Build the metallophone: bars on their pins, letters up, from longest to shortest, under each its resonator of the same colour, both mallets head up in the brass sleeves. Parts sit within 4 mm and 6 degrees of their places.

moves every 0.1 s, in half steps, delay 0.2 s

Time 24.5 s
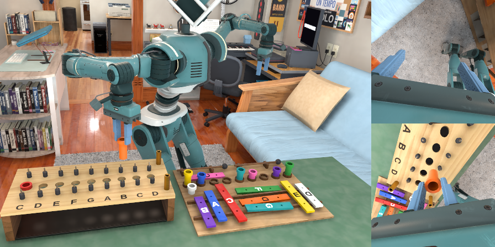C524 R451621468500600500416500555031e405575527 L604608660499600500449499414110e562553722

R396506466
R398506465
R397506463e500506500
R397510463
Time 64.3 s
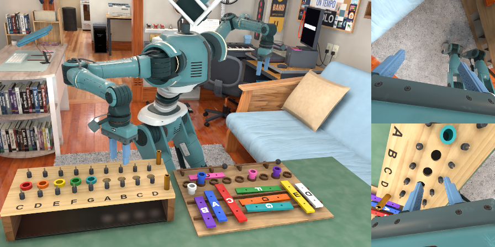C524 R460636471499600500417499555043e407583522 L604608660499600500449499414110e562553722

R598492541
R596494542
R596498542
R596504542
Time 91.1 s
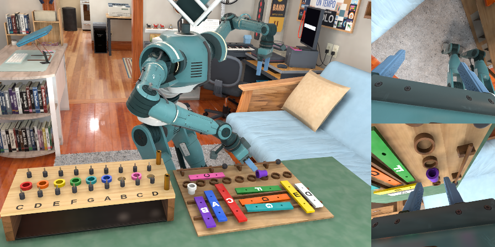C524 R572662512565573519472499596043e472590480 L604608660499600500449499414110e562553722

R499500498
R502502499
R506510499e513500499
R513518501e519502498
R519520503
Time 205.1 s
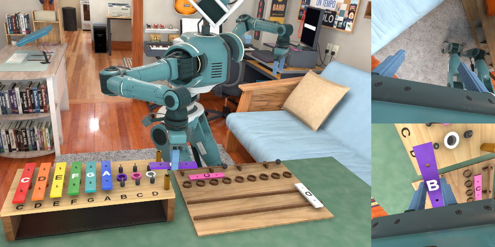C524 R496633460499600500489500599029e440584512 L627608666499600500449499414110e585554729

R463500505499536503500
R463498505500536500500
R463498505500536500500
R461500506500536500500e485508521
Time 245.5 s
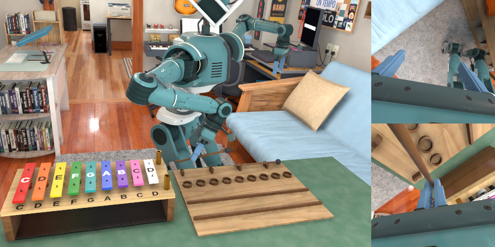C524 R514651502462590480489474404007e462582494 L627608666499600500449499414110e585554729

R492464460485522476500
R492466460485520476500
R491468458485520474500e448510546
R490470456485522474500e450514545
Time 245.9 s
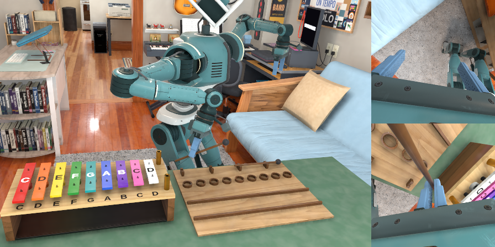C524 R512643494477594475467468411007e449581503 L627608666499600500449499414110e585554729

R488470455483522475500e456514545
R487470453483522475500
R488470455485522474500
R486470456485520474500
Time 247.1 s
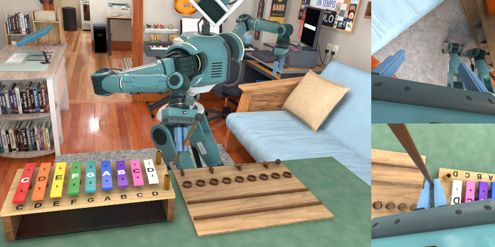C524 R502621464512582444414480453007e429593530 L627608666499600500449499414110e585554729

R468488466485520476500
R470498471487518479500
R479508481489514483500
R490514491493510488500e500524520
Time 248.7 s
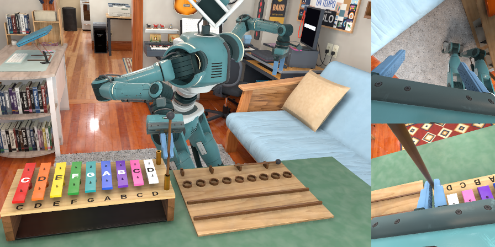C524 R494624454518568429403499475007e427601541 L627608666499600500449499414110e585554729

R500538500
R500538500e497490503
R500532500e493488505
R501524502
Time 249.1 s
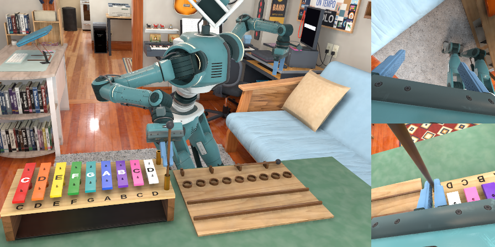C524 R494632454518568428403499475007e426601542 L627608666499600500449499414110e585554729

R500512500
R500504500
hold
hold
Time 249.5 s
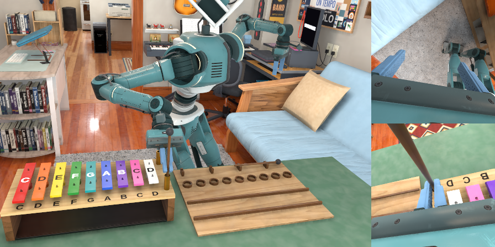C524 R494635454518568429403499475007e426600542 L627608666499600500449499414110e585554729

R500500500500500500512
hold
hold
hold
R499498503500500500503
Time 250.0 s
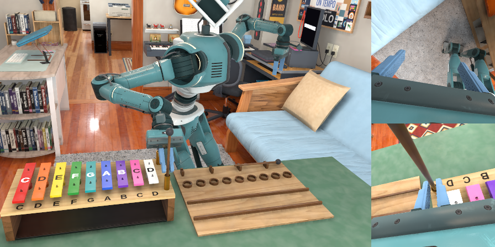C524 R494635454518568429403499475019e426600542 L627608666499600500449499414110e585554729

R496488510
R492478523
R489474541e486472534
R488474553e480464550
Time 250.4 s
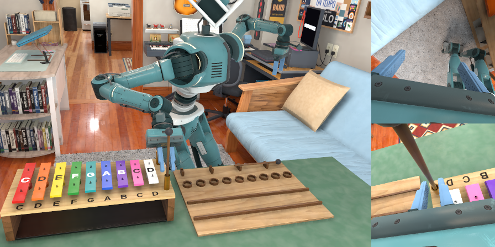C524 R493633456518568428403499475022e425599545 L627608666499600500449499414110e585554729

R489482546e485472546
R491490534e488458533
R490492528498500501500e487400521
R490494524e496354506
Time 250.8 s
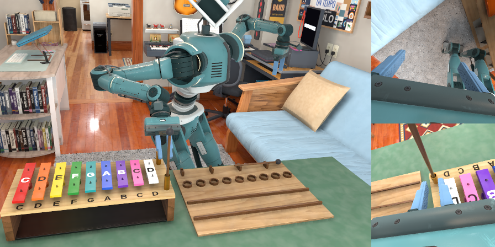C524 R491629466518568429403500475022e422591554 L627608666499600500449499414110e585554729

R495496519e513354490
R498498512e515408489
R500500504e506466498
Re502494499
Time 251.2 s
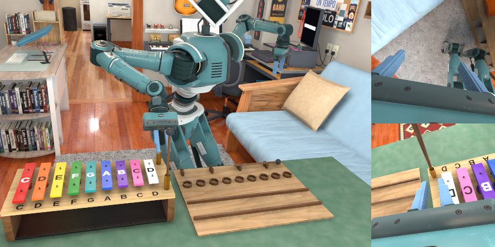C524 R489628471518567428403499475022e423564553 L627608666499600500449499414110e585554729

hold
R500500500502500499500
R498504501514500503500
R498506505527500508500
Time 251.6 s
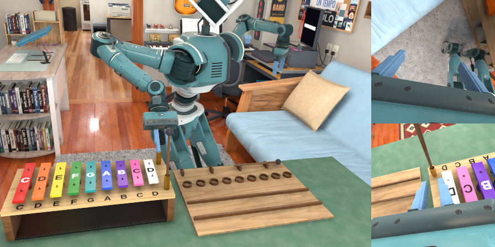C524 R489628471518567428403499475022e423562553 L627608666499600500449499414110e585554729

R509510511526494511500
R520514516517488515500
R528518521512484519500
R535522526512478523500e519492448
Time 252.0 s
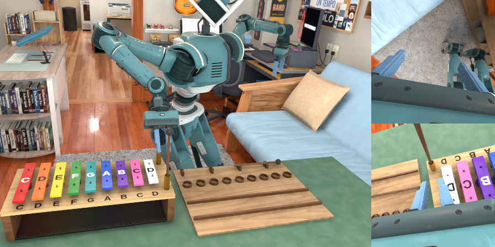C524 R490629473515579441404498472022e429551545 L627608666499600500449499414110e585554729

R538524527515476524500
R539524529515476524500
R539524529515476526500
R538524527515476526500
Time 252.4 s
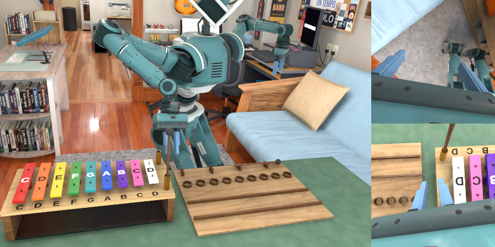C524 R498634479509587452412485456022e435549532 L627608666499600500449499414110e585554729

R538524527515478524500
R538524527515478524500
R536524528515476524500
R536524528515476526500
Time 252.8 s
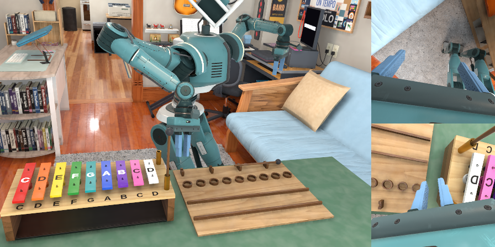C524 R506640485500593463425475439022e443553516 L627608666499600500449499414110e585554729

R538522527515476526500
R537522526515476524500
R535522526515476524500
R536522528515478524500
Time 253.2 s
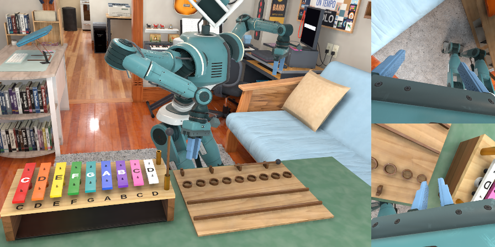C524 R514645492487595473444470423022e453566502 L627608666499600500449499414110e585554729

R537522526513478525500
R535522526514476527500
R535522526515476526500
R535520526515476524500e574574484
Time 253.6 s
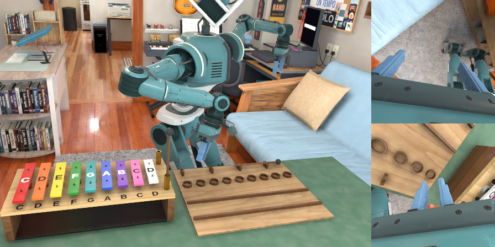C524 R522650498473594480465471411022e467587492 L627608666499600500449499414110e585554729

R535520526515478524500e575558488
R537520526515478524500e582538489
R537522526515476524500e584514488
R537520526515476524500e587500489
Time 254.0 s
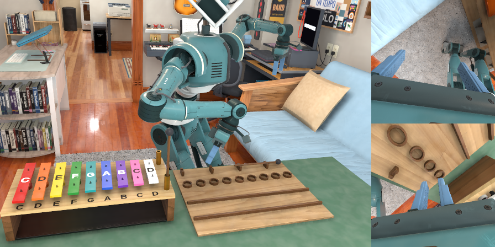C524 R530654504458590485486477404022e484600489 L627608666499600500449499414110e585554729

R534518525515478524500e586494494
R534518525515478524500e587496500
R534518523514478522500e582494504
R532516519513480521500e576498509
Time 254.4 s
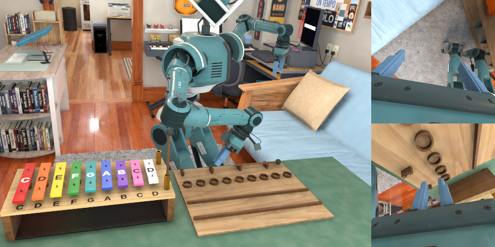C524 R538659509444582485508488401022e503600488 L627608666499600500449499414110e585554729

R526512515510484518500e559500510
R518508512507488512500e541500509
R509504507504494505500e522500506
Re507498501
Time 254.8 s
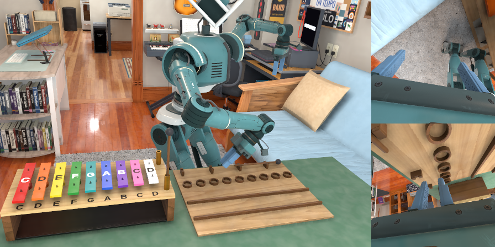C524 R545662513434574483523498403022e517599490 L627608666499600500449499414110e585554729

hold
R500500500500500500500
hold
B502503500
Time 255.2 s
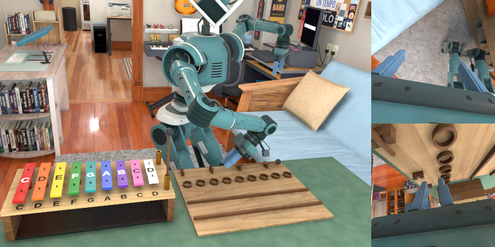C524 R545662514434573483525500403022e518599490 L627608666499600500449499414110e585554729

B505508500
B508515500
B512521500
B515526501
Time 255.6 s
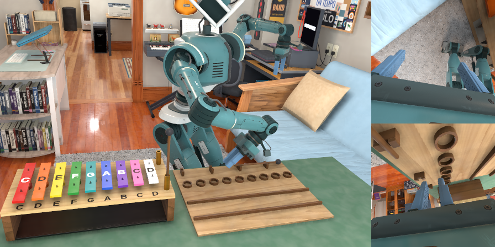C524 R549662516434573483525500403022e521599492 L630608668499600500449499414110e588554731

B517530501
B519533500
B519533500
B519532501
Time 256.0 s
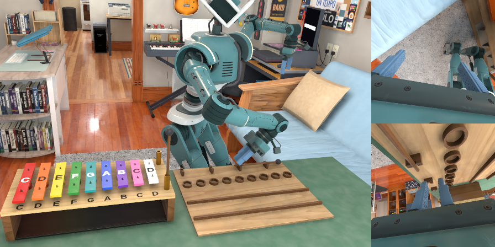C524 R562662523434573483525500403022e534599499 L643608675499600500450499414110e601554738

B518531501
B516527500
B513522500
B509517500
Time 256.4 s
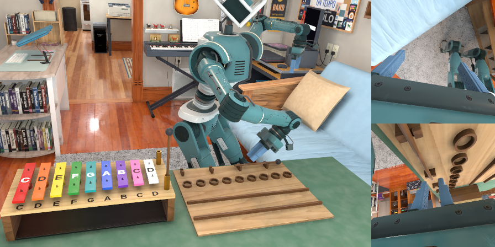C524 R576662531434573483525500403022e548599507 L657608683499600499450499414110e615554746

B506511500
hold
hold
hold
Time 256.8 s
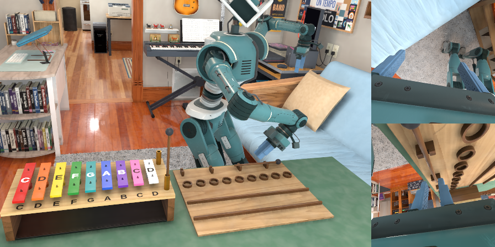C524 R581662534434573483525500403022e554599510 L662608687499600499450499414110e620554749

hold
hold
hold
hold
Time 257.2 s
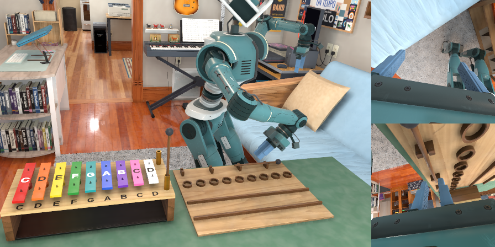C524 R581662534434573483525500403022e553599510 L662608686499600500450499414110e620554749

R497512497e502494499
R491524495e504490498
R488524497e499494498
R483522496e495496498
R478524494e494490496
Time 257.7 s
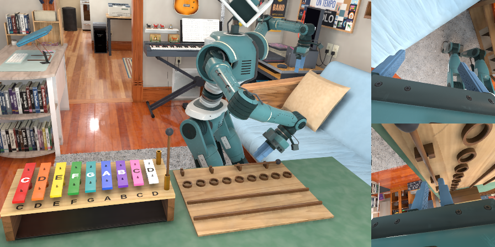C524 R580666533434573483525500403022e554598510 L662608686499600500450499414110e620554749

R475526493e496484495
R481520495e497490497
R488512497e497496499
R495508498e502494499
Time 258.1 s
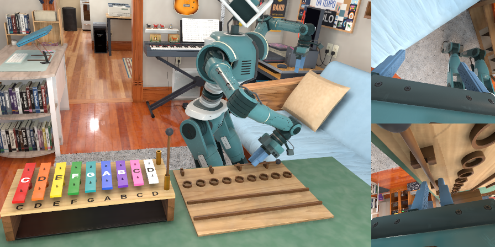C524 R575671532434573483525500403022e553596509 L662608686499600500450499414110e620554749

Re500500500
hold
R498500501500500500478
hold
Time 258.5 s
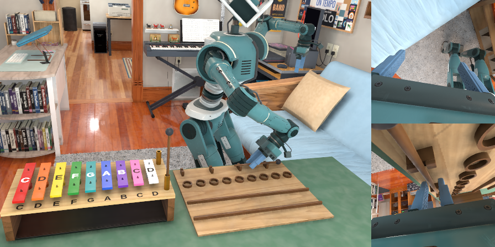C524 R574672532434573483525500403022e552595509 L662608686499600500450499414110e620554749

R500500500
hold
hold
hold
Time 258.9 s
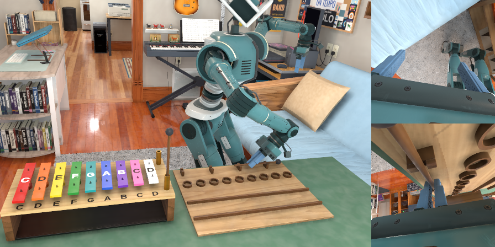C524 R574672532434573483525500403007e552595509 L662608686499600500450499414110e620554749

R500476500497502499500e500476496
R498456496494506496500e497458493
R489456485487516495500
R479466472480524493500
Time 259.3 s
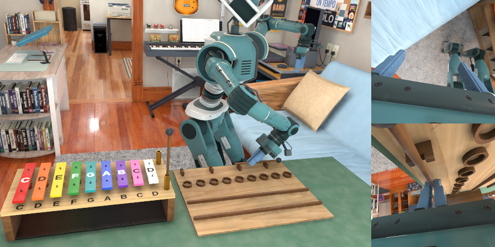C524 R574667531435574482524497403006e552591508 L662608686499600500450499414110e620554749

R475474463476526490500
R473478462474526489500
R472480460475526491500
R470480461475526491500
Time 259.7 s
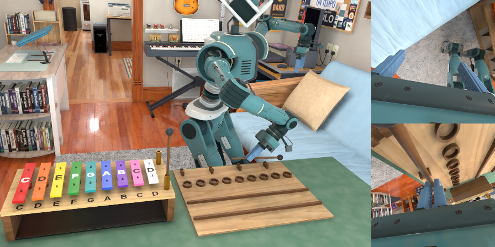C524 R568661524436575482504479402006e542586506 L662608686499600500450499414110e620554749

R470480461475524491500
R468480461476524490500
R468480461476526490500
R468480461475526491500
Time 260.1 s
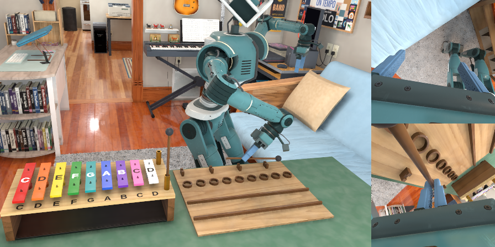C524 R562656515438576480483462409006e530584505 L662608686499600500450499414110e620554749

R467478464475526491500
R466478467476526489500
R464478467476526489500
R463478468475526491500
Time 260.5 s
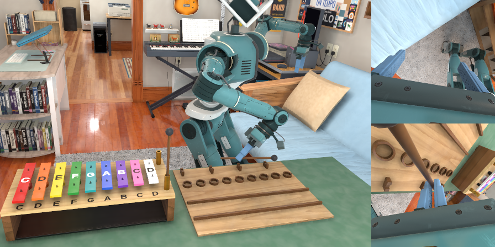C524 R554652507440577478462448424006e518582507 L662608686499600500450499414110e620554749

R463476468475526491500
R461476469476524490500
R460476472476524490500
R460476473475526491500
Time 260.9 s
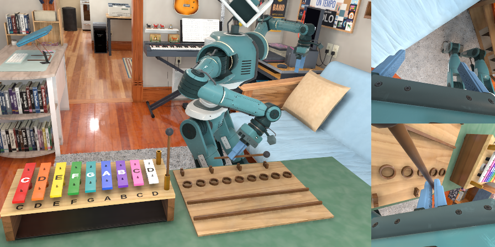C524 R546646500441577475444439444006e506582510 L662608686499600500450499414110e620554749

R459476474475526491500
R458476477476526490500
R456476479476526490500
R456476479475526491500
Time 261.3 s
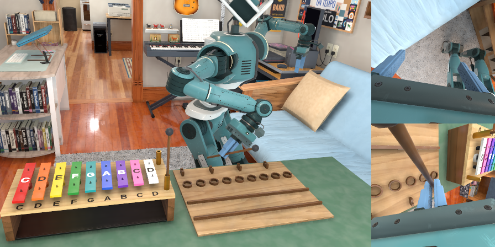C524 R537641494442576472430435469006e495582515 L662608686499600500450499414110e620554749

R455476482475526491500
R456476484475526491500
R455476486476526490500
R453474487476526490500
